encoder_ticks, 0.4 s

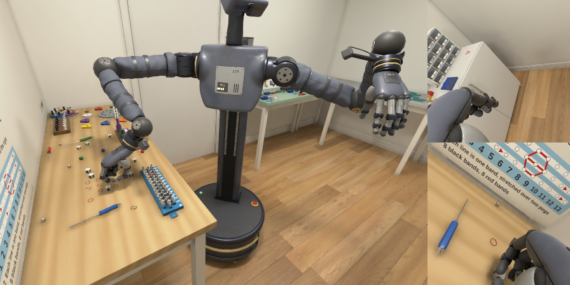R joints 91 52 -124 110 35 -76 125, 531 -321 40, 10 -4 -99, 70 -71 9, 0, tips 18 36 106, 19 58 108, 6 43 74, -10 40 66, -21 39 60. L joints -7 71 48 121 79 -99 16, 390 459 319, 0 0 -100, -100 0 0, 96, tips 15 12 123, 21 -106 124, 4 -106 125, -13 -107 122, -28 -104 102. Torso joints 655. Base. Camera 1032 164 530, -86 -21 -47, -25 97 3
3083,2638,637,3305,2451,1182,3469,0,18,36,106,19,58,108,6,43,74,-10,40,66,-21,39,60,1966,2853,2593,3425,2950,925,2234,96,15,12,123,21,-106,124,4,-106,125,-13,-107,122,-28,-104,102,655,0,0,2048

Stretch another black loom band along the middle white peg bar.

3059,2763,643,3375,2333,1312,3295,0,18,37,106,19,58,108,7,43,74,-10,40,66,-21,39,59,1963,2848,2593,3427,2946,927,2231,96,15,12,123,21,-106,124,4,-106,125,-13,-107,122,-28,-104,102,658,0,0,2048
